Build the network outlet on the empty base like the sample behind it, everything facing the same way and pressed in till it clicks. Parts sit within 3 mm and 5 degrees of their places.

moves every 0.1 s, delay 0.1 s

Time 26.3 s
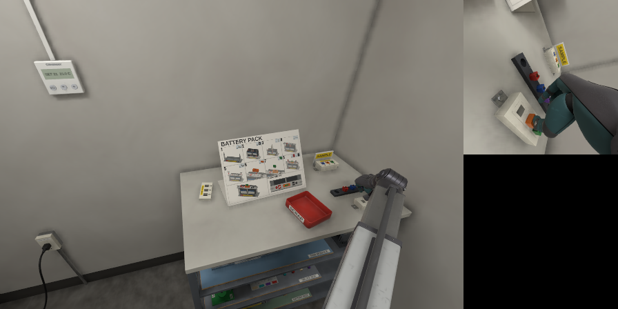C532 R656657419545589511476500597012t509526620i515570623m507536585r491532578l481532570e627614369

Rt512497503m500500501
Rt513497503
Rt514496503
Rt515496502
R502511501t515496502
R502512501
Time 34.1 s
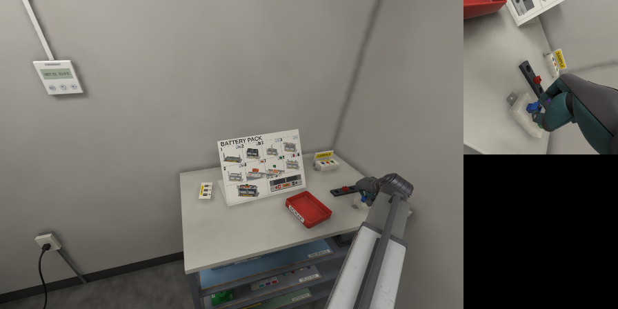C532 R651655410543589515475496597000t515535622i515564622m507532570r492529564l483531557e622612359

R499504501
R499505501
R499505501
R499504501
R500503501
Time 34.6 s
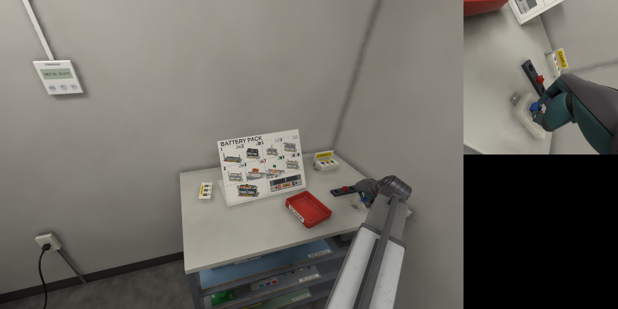C532 R651657411543589515475496597000t515535622i515564622m507532570r492529564l483531557e622614359

hold
hold
R499500500
hold
hold
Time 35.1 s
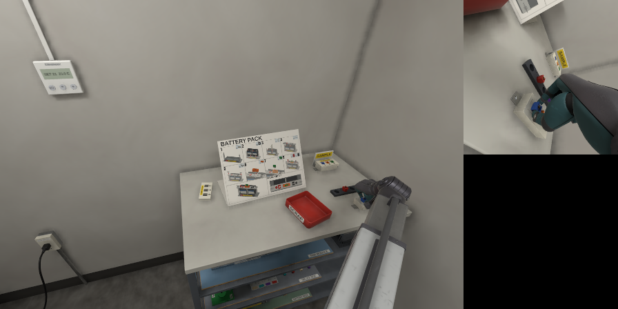C532 R651658410543589515475496597000t515535622i515564622m507532570r492529564l483531557e622615359

Rt502514495i502485497
R499501501t501505498i501495499r500500499
Rt500499500i500501500r500500499
Rr499500500
Rt500499500i500501500r499500500
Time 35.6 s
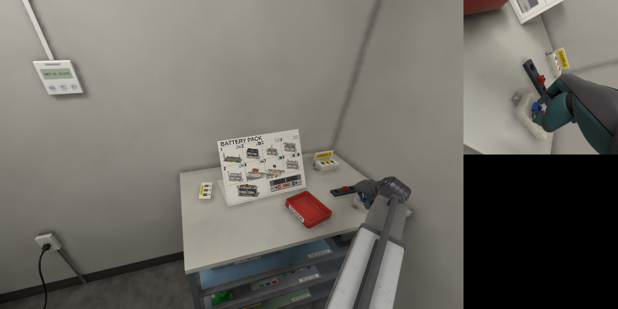C532 R651658410543589515475496597000t515533622i515565623m507532570r492529564l483531557e622615359

R500499501i500501500r500500499
R500493501t500497500i500503500r500500499
R499487502t500493500i500506500m500500503r500500503l500499504
R496489509t500492500i500507500m500501506r500501507l500500504
R494494516t500494500i499504500m499503512r500501505l500501507
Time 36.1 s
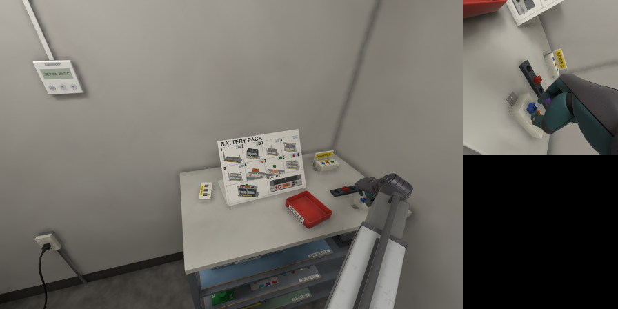C532 R651655411543589515475496597007t515529622i516569623m507532571r492529567l483531558e622613359

R494500515l500500505
R495505511i499499500m500502506r500501503l500500507
R498507506i500498500m500501503r500501503
R499507502m500501503r500501503l500500505
R499506500r499501503l500501502
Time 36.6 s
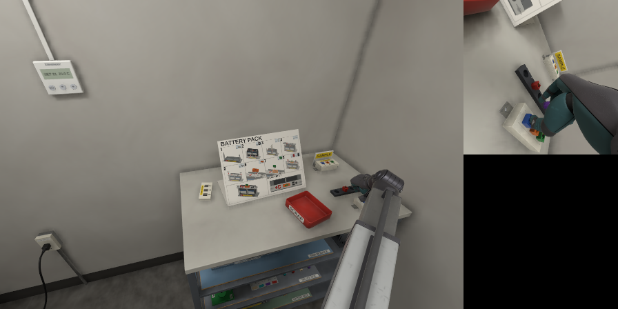C532 R649656417543589515475496597013t514525622i515571623m507535582r492530574l482531566e621613365

R500507500m500501503r499501503l500501502
R500509501t503498501m500501503l500501502
R500510501r500500502l500501502
R501509501t506496502l500501502
Rt508495502
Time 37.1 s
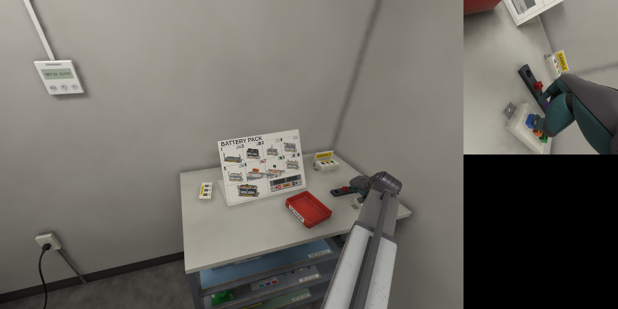C532 R649657417544589515475496597011t510528620i515571623m507536587r491531578l482532569e620615365

R502507502500500501500t509494503
Rt510493503
Rt511493503
Rt512493503
R502507501t513492503
R502502501t513492503
R499495501t514488503i500503500
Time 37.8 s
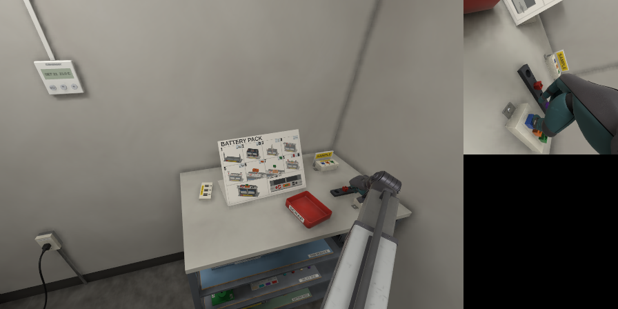C532 R649657417544589514475497597012t511527621i515571623m507536587r491531579l482532570e620614366

R488487500501503503500t513483502i500507500
R474481500502506504500t511480501i500510500
R460480500503509504500t505484499i500511500
R453484501503511505500t493493499i500511500
R450487502503512505500t490496499i500511499
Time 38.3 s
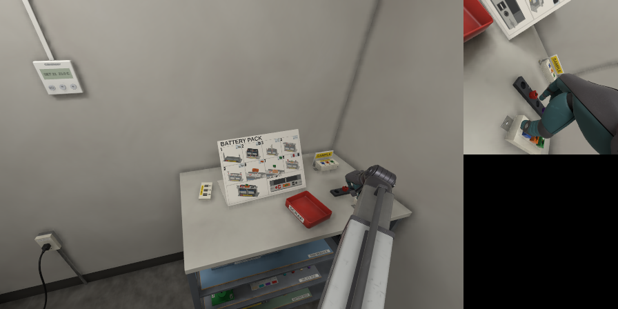C532 R638650417540591513483493598036t526507623i515580623m507536587r491531579l482532570e610608364

R449489502502511505500t492499499
R450491502502511505500t496499499
R450491502503512505500
R450492502503511505500t499500500
R450493501503511506500
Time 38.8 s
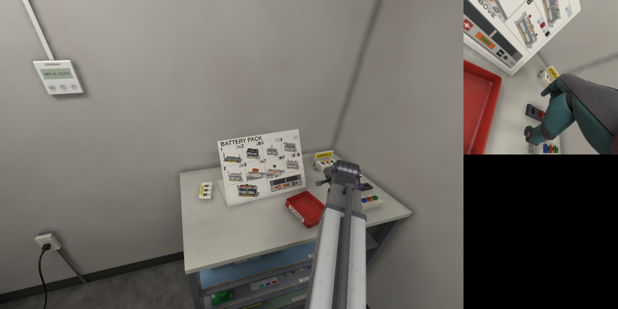C532 R610643417534593510507487599045t516504622i515590622m506536587r491531579l482532570e583604363

R450494501503512506500
R449494501503512505500
R449495501503511505500
R450495500503511505500
R450496499503511505500
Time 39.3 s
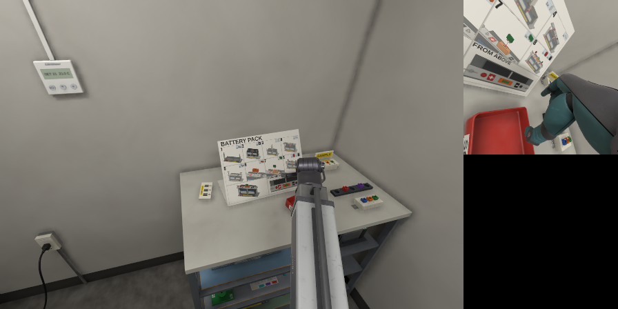C532 R582640418527596509530483594045t515504622i515591622m506536587r491531579l482532570e558602362

R449496498503511505500
R450497497504512505500
R450498496504512505500
R449498496504511505500
R450499495504511506500
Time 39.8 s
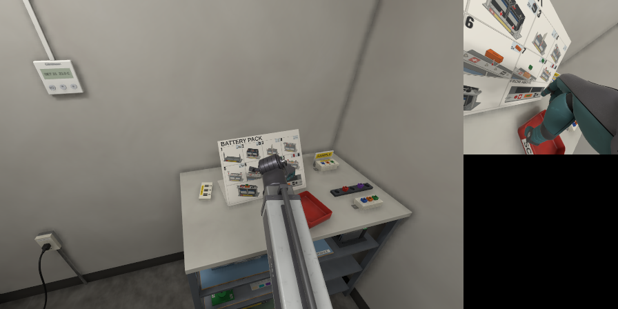C532 R553638416521597511551480583045t515504622i515591622m507536587r491531579l482532570e533601361

R451500494504511506500
R450500493504511505500
R450500492504512505500
R451501492504512506500
R451502492505511506500
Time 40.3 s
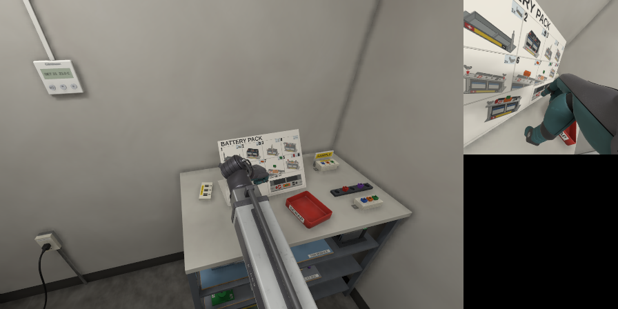C532 R525637412514598516570478568045t515504622i515591622m507536587r491531579l482532570e508601359

R451503492505511505500
R451504493505512506500
R450505495505513507500
R451506497505513507500
R452508500506514507500
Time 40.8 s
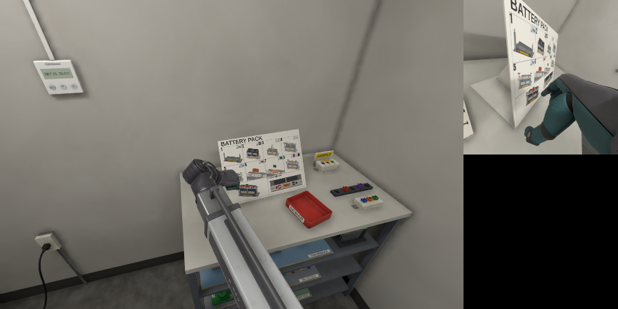C532 R496639408509597524586480547045t515504622i515591622m506536587r491531579l482532570e482602358

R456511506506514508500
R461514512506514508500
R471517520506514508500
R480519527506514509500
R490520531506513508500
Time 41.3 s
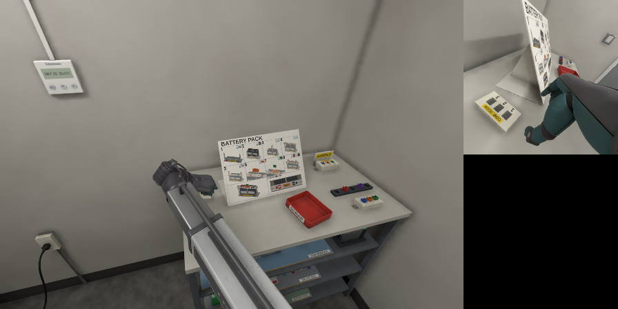C532 R473645412504594535597489520045t515504622i515591622m507536587r491531579l482532570e460606366

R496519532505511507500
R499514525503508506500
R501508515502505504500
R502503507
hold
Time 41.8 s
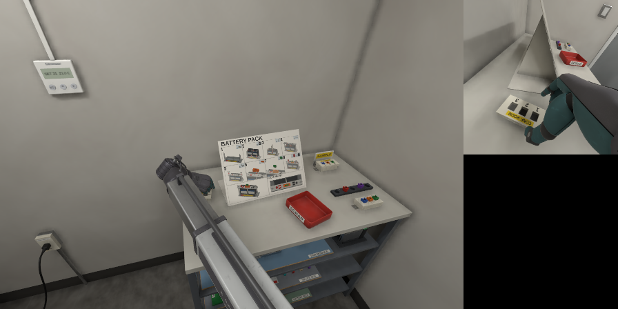C532 R470654426500591542600500500045t515504622i515591622m506536587r491531579l482532570e456612381

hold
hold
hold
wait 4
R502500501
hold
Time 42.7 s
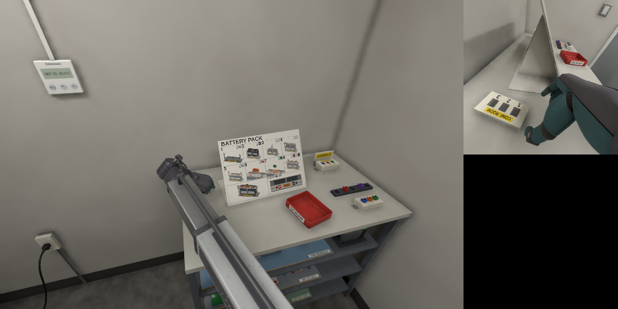C532 R470654427500591542600500500045t515504622i515591622m506536587r491531579l482532570e456612381

hold
hold
R500501506
R499502513500499500500
R498504524500498500500
R497506533500498500500
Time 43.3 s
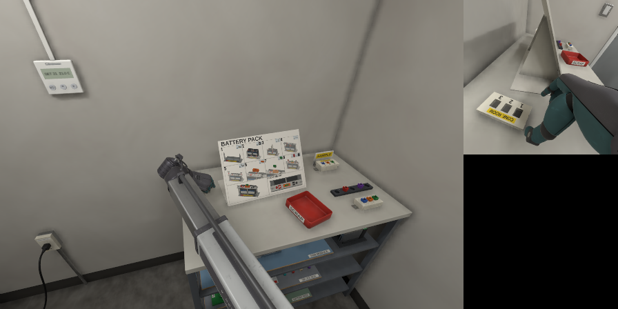C532 R470654430500591542600500501045t515504622i515591622m507536587r491531579l482532570e456613384

R496508537500498500500
R496510534500498501500
R498515521
R501518509501499500500t500501500i500498500
R501516502t500505500i500495501
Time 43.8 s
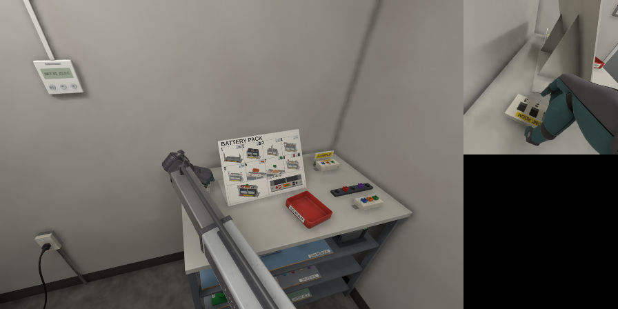C532 R468660446498591541600500504045t515504622i515591622m506536587r491531579l482532570e454617399

R501512500i500496501
R501507500
Rt500502500i500496500
Ri500495500
Rt500501500i500496500
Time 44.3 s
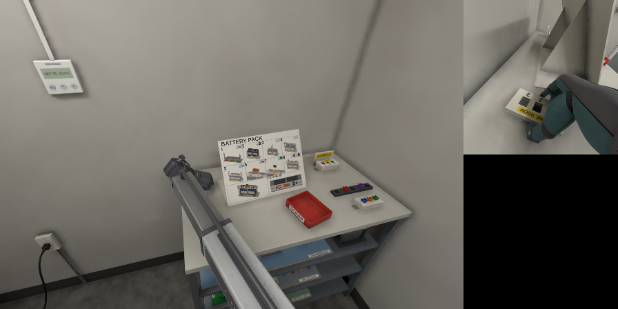C532 R468666446498591542600500505038t515508622i515586623m507536587r491531579l482532570e454622399

Rt500502500i500495500
Rt500503500i500493500
Rt500503500i500492500
Rt500501500i500498500
Rt500508499i500492500m500500498r500500498l501500499
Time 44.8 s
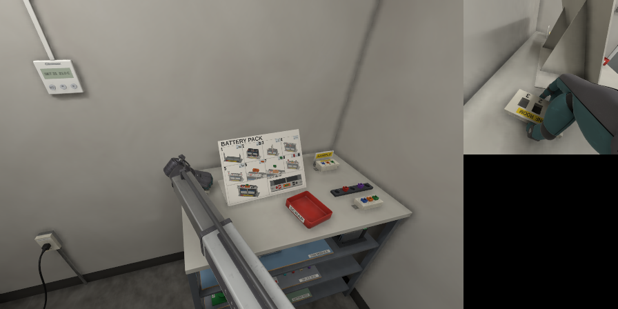C532 R468665446498591542600500505033t515510622i515578623m507536587r491531579l482532570e454622399

Rt501516498i501485499m500498496r500499496l501499496
Rt501521497i502479498m500498496l502499496
Ri502479497m500498496r500499496l502499496
R501499501t501521496i502477497m500498496r500499496l502500496
R501494501m500498496r500499496l501499496
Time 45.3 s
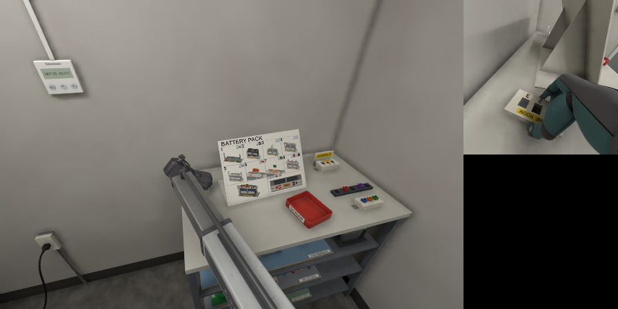C532 R468665446498591542600500505029t515512622i515577623m507534582r491530575l483531565e454622399

R501487498m500499496r500499496l501499496
R502479488500501500500m500499496r500499496l500499496
R503473476501503501500m500499496r500499496
R504475464502504501500m500499496r500499496l500500498
R505479455503505500500m500499496r500499496l500501498
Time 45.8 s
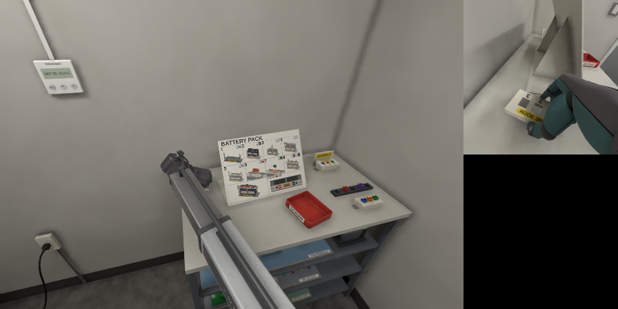C532 R469655439499590543600501502028t515512622i514577623m507532576r492529569l483530559e455615394

R507481452503505500500
R509483452503505501500m500500497r500500496l500501498
R513483452503506502500
R519484454503507502500
R526486458502508501500t500521496m500501498r500501497
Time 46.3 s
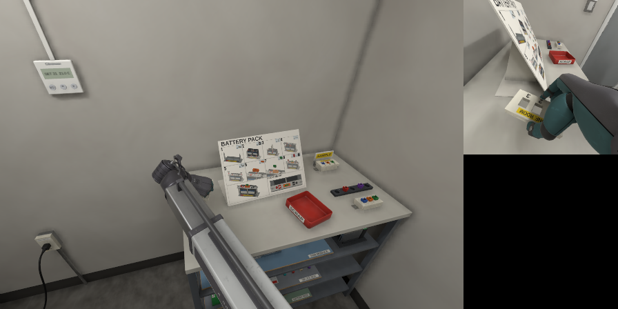C532 R474645412501587549600503492028t515512622i514577623m507532572r492528565l483531556e459607369

R533489463502508501500
R540491471502508502500
R547494480502509502500
R551497487501510501500
R552498492500510501500
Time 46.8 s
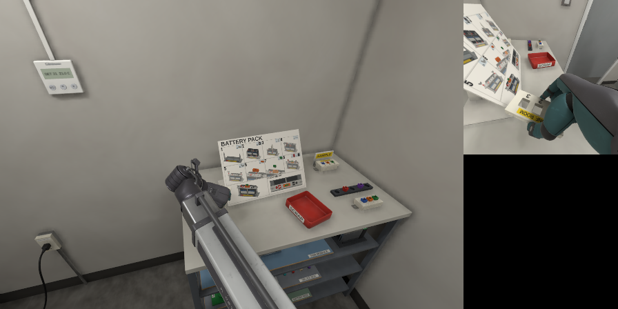C532 R495639395506585553597507477028t514512622i514577623m507533570r492529564l483531556e475603352

R552499498500510501500
R553500502499510501500
R553500504499510501500
R553500505499510501500
R553500505498510500500
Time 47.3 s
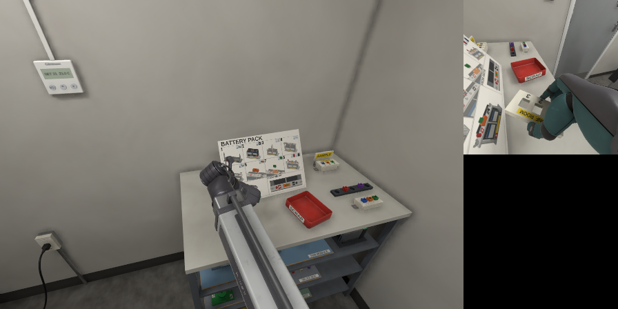C532 R524639394513585550591510460028t514512622i514577623m507533570r492529564l483531556e497602354

R553500506498510500500
R553500507498510500500
R552500506498511500500
R552500506498511500500
R553500506498510499500
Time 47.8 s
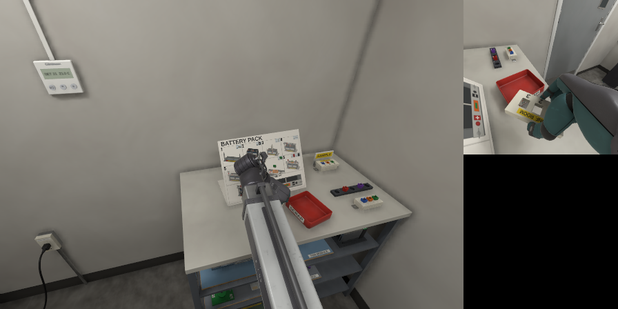C532 R553639396521587544581509443028t514512622i514577623m507533570r492529564l483531556e519601362

R554500506498510499500
R553500506499511500500
R553500506499511500500
R552500506498510499500
R553501506498510499500
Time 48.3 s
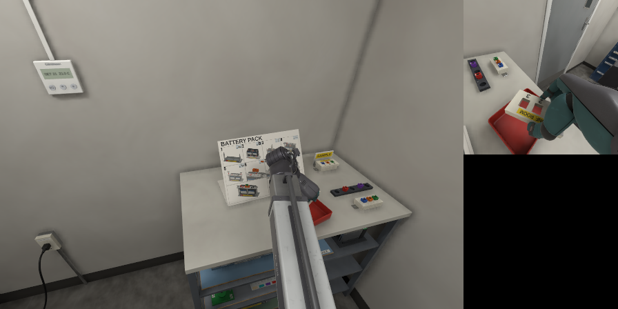C532 R582639398528589536569507428028t514512622i514577623m507533570r492529564l483531556e542600372

R553501506498510499500
R553501506498510499500
R553502506498510499500
R553503506499510499500
R553504506499510500500
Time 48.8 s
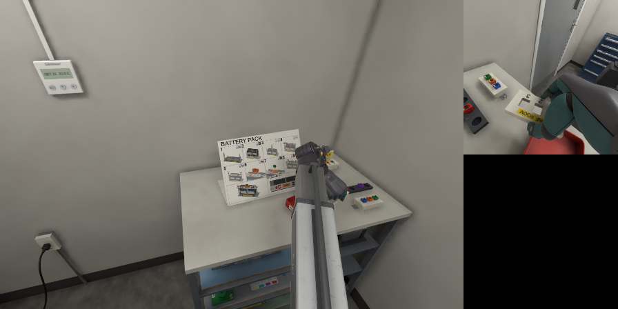C532 R611640400535590527554504416028t514512622i514577623m507533570r492529564l483531556e566600384

R552504506499510500500
R553505507498510499500
R552507507498510499500
R551508506499510499500
R548508505499509499500
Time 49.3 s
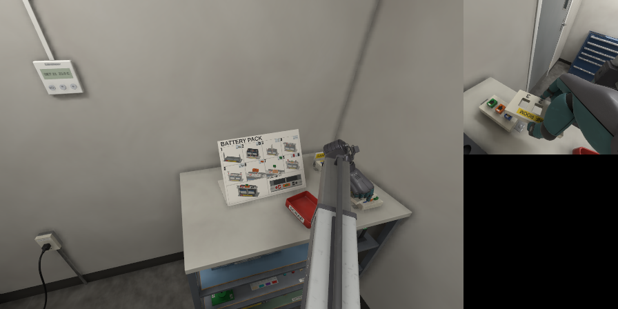C532 R640643402539591517536502407028t514512622i514577623m507533570r492529564l483531556e594602395

R542508505499508499500
R530506504499506499500
R518504502499504500500
R507502501
hold
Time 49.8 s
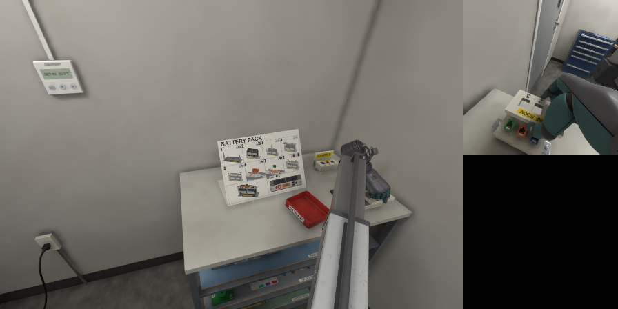C532 R658646403541591510525500403028t514512622i514577623m507533570r492529564l483531556e614606403

R499500501500500499500
hold
hold
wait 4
R498499500
hold
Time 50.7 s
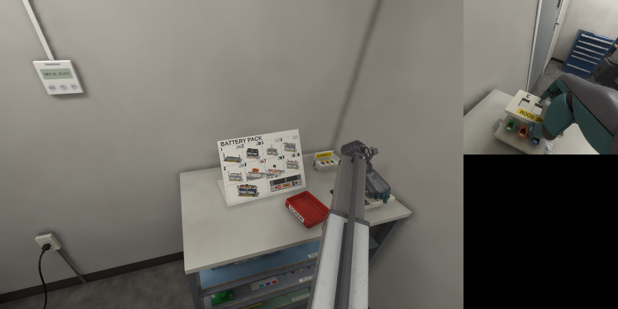C532 R658647404541590510525500403028t514512622i514577623m507533570r492529564l483531556e614606403

hold
hold
R500502503502500501500
R500505506504500501500
R500508510508500501500
R500511514511500502500
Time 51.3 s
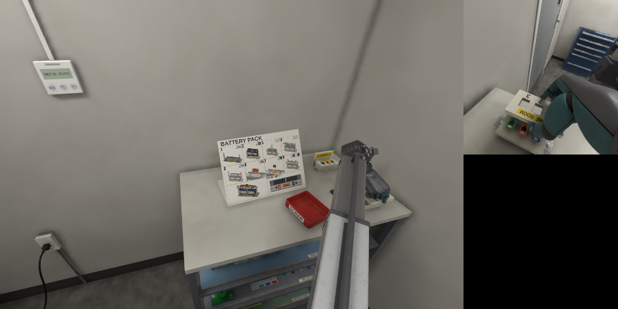C532 R658648405540591513525503403028t514512622i514577623m507533570r492529564l483531556e614606403

R499514513510500502500
R499515510508500501500
R499512506505499501500
R500509502
R500505500
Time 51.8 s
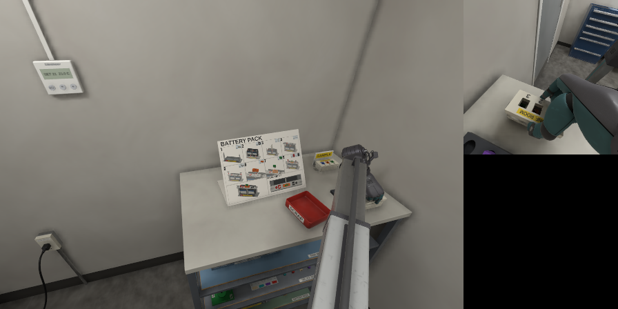C532 R658655411538588527525519405028t514512622i514577623m507533570r492529564l483531556e615610402

hold
hold
R499502501
R499503501
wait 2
R500502501
R501501501
R502501501
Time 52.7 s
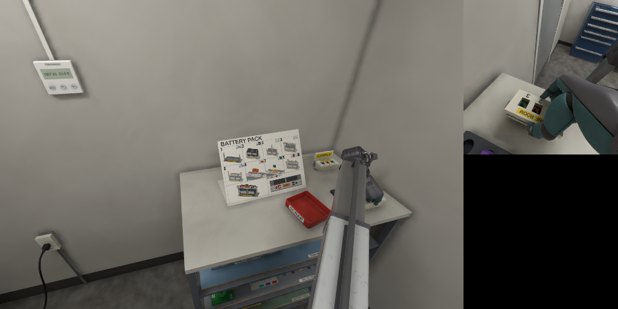C532 R658656411538588528525519405028t514512622i514577623m507533570r492529564l483531556e615611402

R503502501
R503502502
hold
R502502502
R502502502
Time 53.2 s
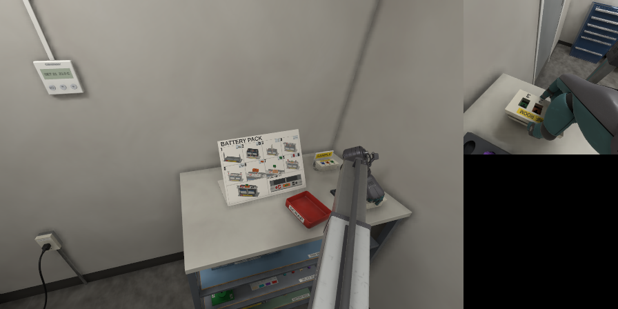C532 R659656411538588528525519405028t514512622i514577623m507533570r492529564l483531556e616611402

R501501503
R499499503
R497500504499500500500
R496500504498500499500
R497499504495500498500
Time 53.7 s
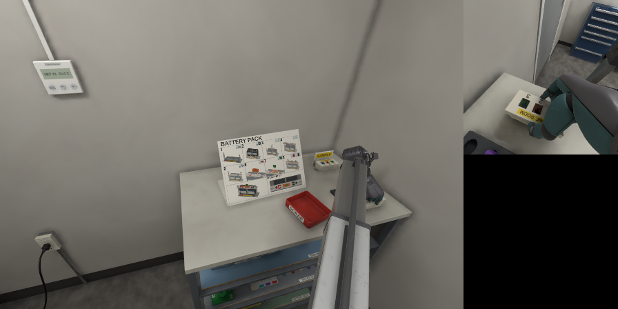C532 R659656412538589527525519405028t513512622i514578623m507533570r492529564l483531556e616611403

R497499504492500498500
R498499504491500498500
R498499504492500498500
R498500503494500498500
R498501502496500499500
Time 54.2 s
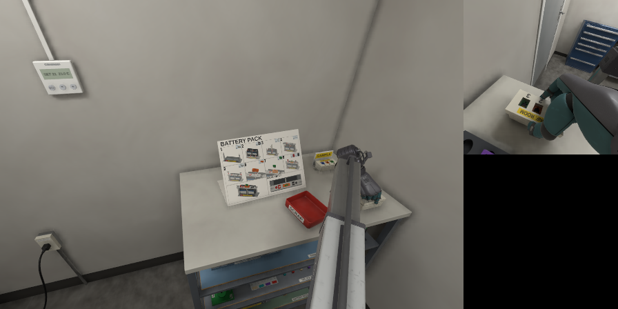C532 R659657413541590515525505403028t514513622i514578623m507533570r492529564l483531556e615614410

R499502501497500499500
R499503500
hold
hold
hold
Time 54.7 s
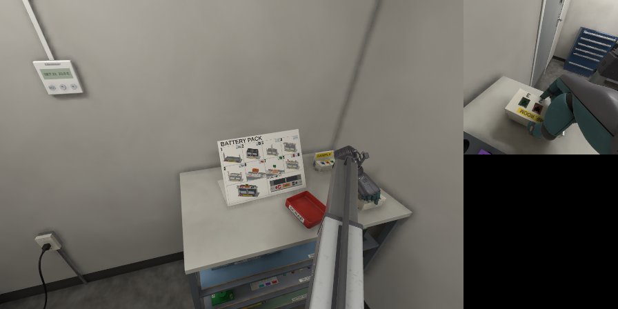C532 R659658413542590511525500403028t514513622i514578623m507533570r492529564l483531556e614616411

R499502500
R499505500t500515497i502482498r500500499
R499504500t500505500i501494500
R499501500t500499500i500501500r499500500
R499500500r499500500
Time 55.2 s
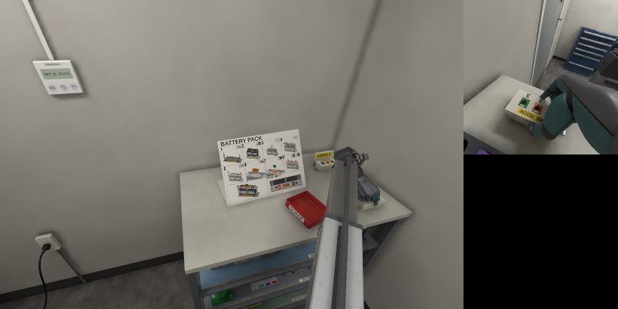C532 R659659412542590511525500403028t514513622i514578623m507533570r492529564l483531556e614617411

Ri500501500r500500499
Rt500499500r501500500
R499499500t500497500i500503500m500500501l500500501
R499491500t499495500i499504500
R499484498
R498487487t500498500i500502500m500501507r499501506l500499505
R496495478t501501500i501502500m500502509l500500509
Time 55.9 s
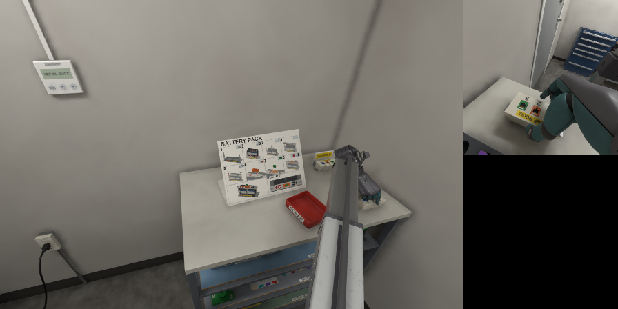C532 R658656412542590511525500403037t514507623i514584623m507533571r493529564l483531557e614614410

R496502479i501502500m500502509l500500506
R497506485m500500507r500500506l500501508
R499507493i500501500m499502507r500500505l500501506
R499507498i500501500m499502506r500500505l500501506
R500509500t498503500r499501503l500501502
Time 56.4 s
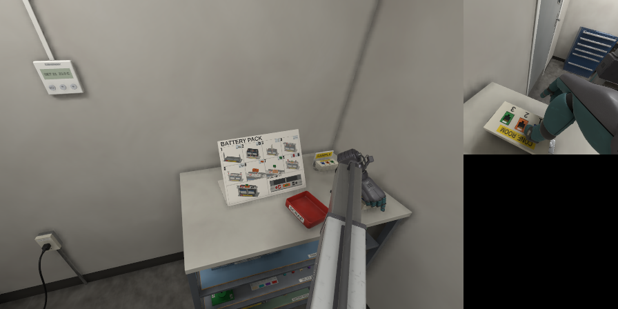C532 R657656403542590512526501403040t517505622i515586623m507534582r492530574l482531567e612614402

R501510501t496504499l500501502
R502512501t495505499
R502514501t493505500r500501500
R503513501t493505500
Rt491506500
